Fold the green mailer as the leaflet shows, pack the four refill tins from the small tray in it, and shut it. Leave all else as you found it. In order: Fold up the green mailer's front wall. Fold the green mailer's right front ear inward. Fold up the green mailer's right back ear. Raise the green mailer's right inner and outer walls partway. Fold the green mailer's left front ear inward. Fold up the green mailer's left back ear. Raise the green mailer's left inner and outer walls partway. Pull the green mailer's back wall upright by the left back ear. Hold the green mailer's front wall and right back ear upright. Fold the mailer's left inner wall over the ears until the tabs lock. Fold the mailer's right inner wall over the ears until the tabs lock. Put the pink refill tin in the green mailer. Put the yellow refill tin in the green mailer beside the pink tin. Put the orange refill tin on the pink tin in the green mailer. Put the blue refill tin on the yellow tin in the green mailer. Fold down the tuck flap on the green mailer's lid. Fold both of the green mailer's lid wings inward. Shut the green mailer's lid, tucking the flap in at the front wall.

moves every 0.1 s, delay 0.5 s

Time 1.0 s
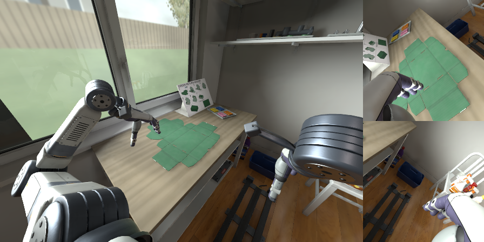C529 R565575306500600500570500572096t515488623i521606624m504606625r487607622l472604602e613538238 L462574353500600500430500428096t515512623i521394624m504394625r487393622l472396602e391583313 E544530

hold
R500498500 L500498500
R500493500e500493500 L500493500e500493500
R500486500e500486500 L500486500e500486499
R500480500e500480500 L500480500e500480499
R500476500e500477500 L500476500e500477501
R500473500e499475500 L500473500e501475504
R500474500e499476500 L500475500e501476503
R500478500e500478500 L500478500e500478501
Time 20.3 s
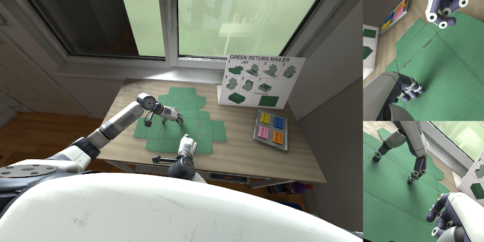C556 R502650310505598520521479596029t517517607i516577607m506544575r490540566l479539560e554634224 L484654350501599511400501504085t515502625i521402626m504403625r488401622l472401605e404613291 E510557

R500504501 Lt500497500i500501500
R501503501 Lt500495500i500502500m500501500
R501503501 Lm500501500
hold
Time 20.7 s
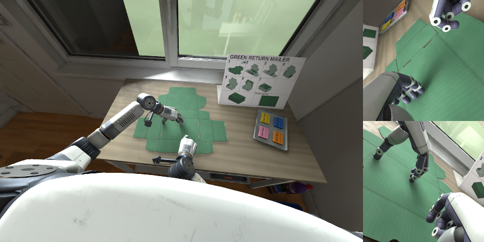C556 R502652310505598521521479595027t517518606i516576607m506544574r490540566l479539560e555633223 L484654350501599510400501504086t515503625i521402625m504403625r488405622l473404607e404613291 E510557

hold
Lt501497501i500501500m500499500
Lt501498501
Lt501499500i500500501
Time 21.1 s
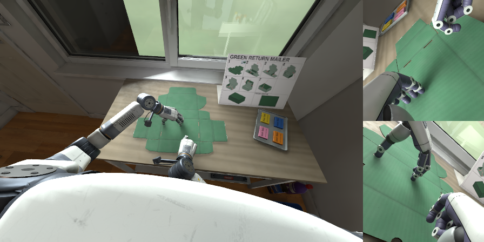C556 R502654310505598520521479595027t517518606i516576607m506544574r490540566l479539560e555633223 L484654350502599510400501504087t515504625i521402626m504401625r488406622l473404607e404613291 E510557

Lt501500500m500499500
Li500499500
R500501502 Lt500498500i500500499
Lt500496501i500501500
Lm500501500
Lt500497501i500501500
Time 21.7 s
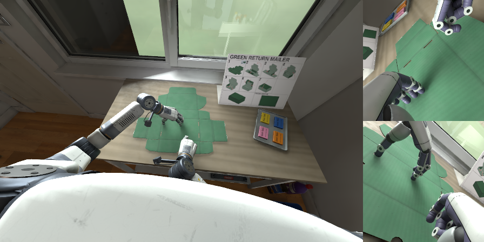C556 R502654310505598520521479595027t517518606i516576607m506544574r490540566l479539560e555633223 L484654350502599510400502504087t515504625i521403626m504401625r488406622l473404607e404613291 E510557

hold
R500503501 L500511500t501495501i500502500
R500508502 L500516500t501496501
R500512503 L499519499
R501511506 L499520496t500496500i500501500m500499500
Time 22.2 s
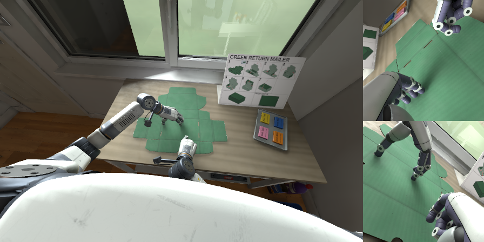C556 R502654311505598520521479595027t517518606i516576607m506544574r490540566l479539560e555633223 L484654350502599510400502504087t515504625i521402626m504401625r488406622l473404607e404613291 E510557

R501507509 L499519496
R501503510 L499519497t502496501i501500501
R501503510 Lt503497501
R502503511 Lt503498501i502499500
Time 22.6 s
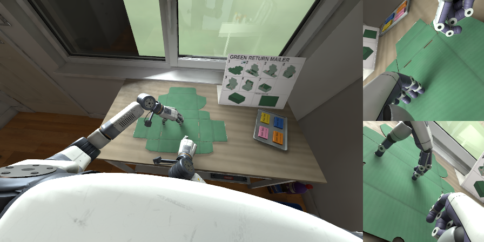C556 R502655311505598521521479595027t517518606i516576607m506544574r490540566l479539560e555633223 L484655351503599511400502504087t515504625i521403626m504402625r488406622l473404607e404613291 E510557

R503503512505498510500t501501500e518500499
R505502511513494527500e547495485 Lt504496501i503500500
R506499509519488530500
R503495507524482516500t503504499 Lt504497501
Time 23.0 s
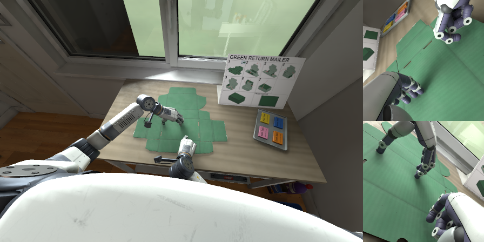C556 R502658313505598520521479596027t516518606i516576607m506544574r490540566l479539560e555634224 L484655350504599511400503504088t512505624i519403625m504401625r488406622l473404607e403613290 E510557

R497493507525477500500t501505498
R493493507522472490500t501506498m500500501 Lt504498501i503500500
R493493506520474486500t500506498
R494491506521482486500t499505498e516495509
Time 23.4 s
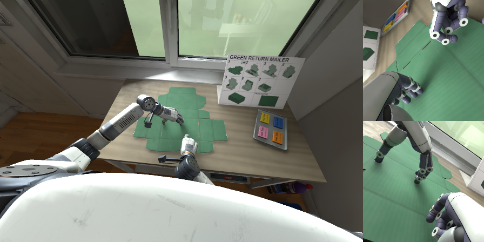C556 R502657315486595527520476595030t514515607i516576607m506544574r490540566l479539560e564633223 L484655351503599512400503504089t511505624i518402625m503401625r488406622l473404607e404613291 E510557

R496487508520491490500t497505498e502499499 Lt505499501
R499483512515497495500t496505498
R501485514509499498500t496505498
Rt495504498 Lt505497501i504501501m501501501r500495500l499497498
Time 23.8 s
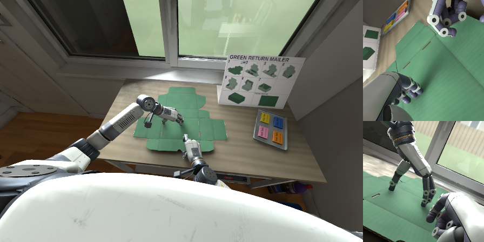C556 R500653316467582546492449586029t518516607i516576607m506544574r490540566l479539560e584628222 L484655351503599512400503503089t510505624i518402625m503401625r488406622l473404607e403613291 E510557

Rt495503499 Lt505495501i504502501
Rt496501500 Lt505494501i503503501r500502500l500501501
Rt496500500
Li503503501
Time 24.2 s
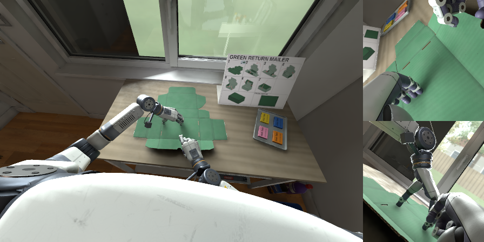C556 R499648316470574560470433567027t519518606i516576607m506544575r490540566l479539560e588627223 L484655351503599512400503503089t510505624i517402625m503401625r488406622l473404607e403613291 E510557

R503496509499501500500t498499500 Lt504496501
R508490518496503501500 Lt504497501i503502500
R513487527492507500500t498499500 Li503501500
R516489532488511499500t498500500 Lt504498501
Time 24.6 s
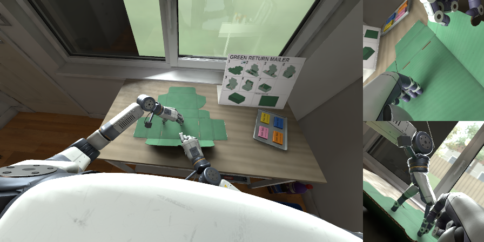C556 R499646318470572563469431565024t516521605i516576607m506544575r490540566l479539560e588627223 L484655350503599512400503503089t511505624i518402625m503401625r488402622l473405607e403613290 E510557

R516494534485513499500e496502538 Lm501500501
R517499535483515498500t499501500e489503539
R516504535483516496500e482504536 Lt505498501
R515509534485516495500
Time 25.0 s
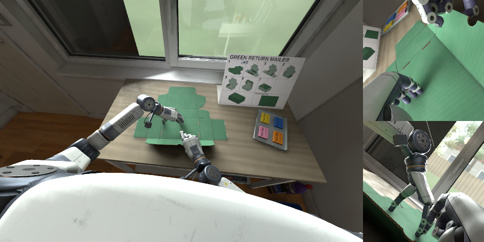C556 R500645320471573562471432567027t515518606i516576607m506544575r490540566l479539560e589627226 L484655350503599512400503503089t511505624i518402625m503401625r488406622l473405607e403613290 E510557

R512512530488515494500t498502499 Lt504499501
R509515526491514494500 Li503500501
R505510515494510496500 Lr500496500l500497499
R503500501 Lt504498500r500495500l500496498
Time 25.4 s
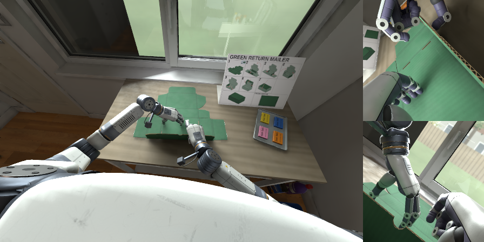C556 R507642332482585550484447583028t516517607i516576607m506544575r490540566l479539560e587628240 L484655350503599512400503503089t510506624i518402625m503401625r488406622l473405607e403613290 E510557

R502494490t497493509i499510512 Lt505494501i503503501m501502500
R501494480500500499500t496487518i499512518 Lt505491502i503505501m501503501r500503500l500501501
R505497473499500504500t492487515e513500480 Lt504491502r500506500l499502501
R514503472496500512500t497495508i500503505 Lt504493501i503503500m500502500
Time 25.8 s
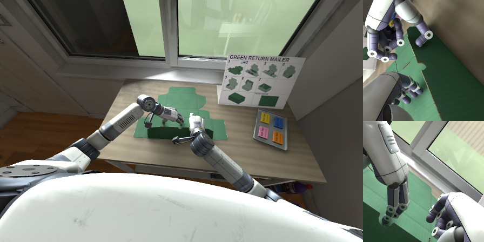C556 R512647343497593536500464593027t516518606i516576607m506544575r490540566l479539560e576630250 L484655350503599512400503503089t511505624i518402625m503401625r488406622l473405607e403613290 E510557

R530508480495499515500t498500502i500502501 Lt504494501r500502500
R547510491494499513500t505500501 Lt504495501
R554509499494499509500t505498500 Lt504496501i503502501m501501501
R549508503495499507500e549473489
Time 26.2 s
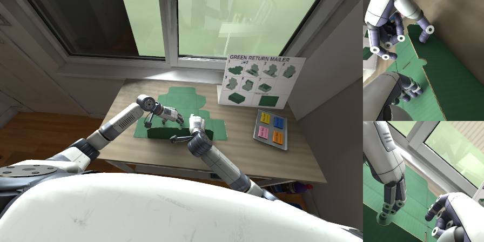C556 R513645338501594534503466594040t513510617i515587620m506544575r490540566l479539560e574630248 L484655350503599512400503504089t511505624i518402625m504401625r488402622l473404607e403613290 E510557

R535505508496499505500t502498500i500501500 Lt504497501
R519499518497499503500
R504494526497499503500 Lt504498501i503501501
R496493532496499504500
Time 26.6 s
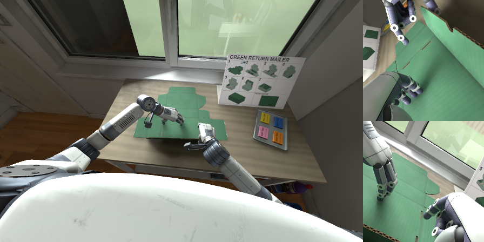C556 R524647329484595528508473596047t510505625i515591625m506544575r490540566l479539560e590626237 L484655350503599512400503503089t511506624i518402624m503401624r488407622l472406607e403613290 E510557

R489494533495499505500
R481495530495499505500t500501499
R475497524495499505500
R470500517496498505500t501502500
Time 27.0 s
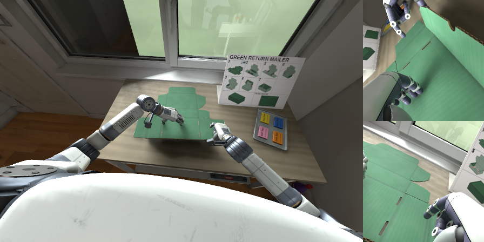C556 R539648332476594523509479597051t515502625i515591625m506544575r490540566l479539560e604618236 L484655350504599512400503504089t511506624i518402625m504401625r488407622l472406607e403613290 E510557

R468504509496498505500t502502500
R466507502495498505500t502503501e481507512
R468509494496499505500e483508505
R472511486497499503500t502501500
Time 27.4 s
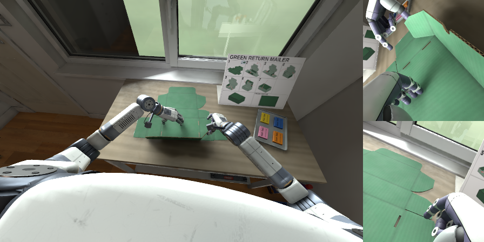C556 R534645344470594516508486599053t514500624i515592625m506544575r490540566l479539560e600619249 L484655350504599512400503504089t511506624i518402625m504401625r488407622l472406607e403613290 E510557

R484508488t502500500
R502499503t502499500
R519490513
R530484513t501498500
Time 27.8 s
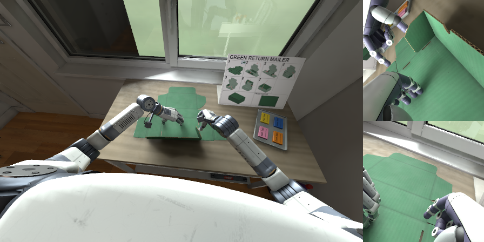C556 R522645347463592510507491599051t514502624i515592625m506544575r490540566l479539560e591622257 L484655350504599512400503504089t511506624i518402625m504401625r488407622l472406607e403613290 E510557

R529482508501495500500t500503496i500492491
R518483504504487499500t500510489i500488484
R510484503506479498500t499512483i501489484
R507484503506475497500t500509487i501498493
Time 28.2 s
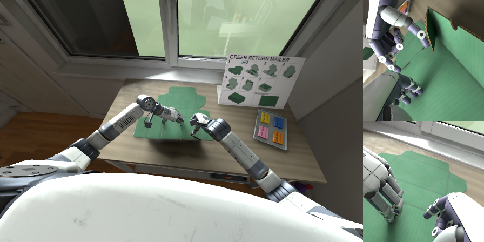C556 R514647344460591507505495600049t516504624i515592625m506544575r490540566l479539560e588624257 L484655350504599512400503504089t511505624i518402625m503401625r488407622l472406607e403613290 E510557

R508485504507473497500t500503493i501498497
R508488505507473497500t499500500m500500499
R509492507507472497500t500506499i501491497m500500497r500501498l500501498
R509496510507472498500t500501499i500499500m500499500r500501500l500501500
